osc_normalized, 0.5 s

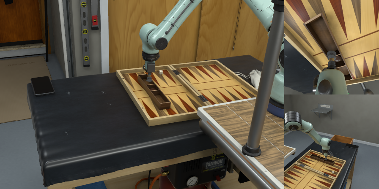R 709 265 48, 0 0 -100, -24 -97 0, 40. Camera -505 781 670, 82 -33 -46, -36 -93 3

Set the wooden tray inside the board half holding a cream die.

[0.002, 0.000, 0.387, 0.000, 0.000, 0.000, -1.00]
